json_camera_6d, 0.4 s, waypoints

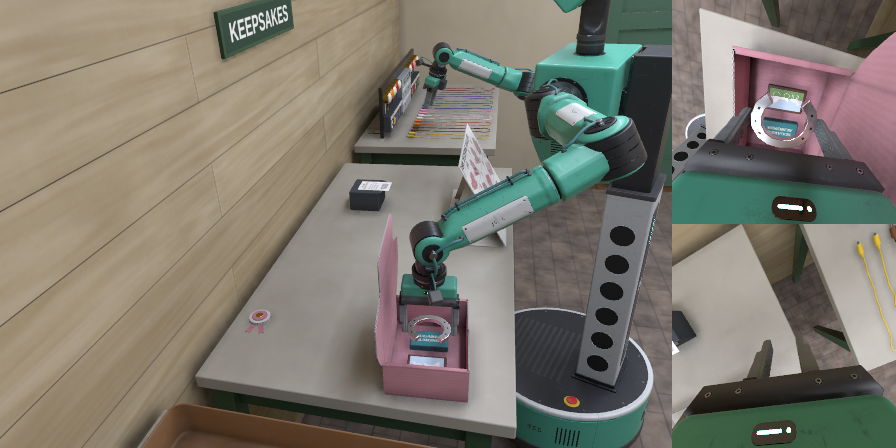R 376 -487 2137, -16 79 59, 53 -44 73, 34. L 200 221 1128, 8 88 47, -98 -3 22, 93. Base. Camera 861, -8 -88 -46
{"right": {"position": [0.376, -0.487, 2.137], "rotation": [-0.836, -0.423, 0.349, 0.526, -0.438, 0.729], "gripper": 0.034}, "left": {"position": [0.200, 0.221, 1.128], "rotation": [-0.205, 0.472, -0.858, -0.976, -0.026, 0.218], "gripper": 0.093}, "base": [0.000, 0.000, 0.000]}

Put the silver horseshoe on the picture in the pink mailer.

{"right": {"position": [0.376, -0.487, 2.137], "rotation": [-0.836, -0.423, 0.349, 0.526, -0.438, 0.729], "gripper": 0.034}, "left": {"position": [0.204, 0.273, 1.156], "rotation": [-0.204, 0.472, -0.857, -0.976, -0.026, 0.218], "gripper": 0.084}, "base": [0.000, 0.000, 0.000]}
